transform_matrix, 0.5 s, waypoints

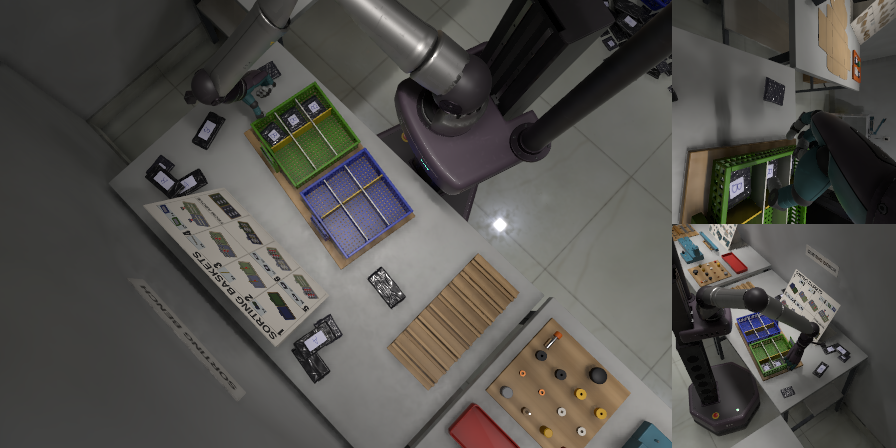R 408 -281 856, -29 42 -86, -52 -82 -22, 39, tips 15 10 116, 15 84 116, 7 43 74, -10 40 66, -21 39 59. Base. Camera 473 262 1972, -7 -15 -99, -89 45 0
matrix: 0.801 -0.523 -0.290 0.408 -0.387 -0.823 0.415 -0.281 -0.456 -0.220 -0.862 0.856; gripper: 0.039; thumb: 0.015 0.010 0.116; index: 0.015 0.084 0.116; middle: 0.007 0.043 0.074; ring: -0.010 0.040 0.066; little: -0.021 0.039 0.059
base: 0.000 0.000 0.000

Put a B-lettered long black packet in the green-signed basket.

matrix: 0.975 0.110 -0.193 0.500 0.138 -0.980 0.142 -0.314 -0.174 -0.165 -0.971 0.837; thumb: 0.015 0.009 0.117; index: 0.016 0.085 0.117; middle: 0.007 0.044 0.073; ring: -0.010 0.040 0.065; little: -0.022 0.039 0.058
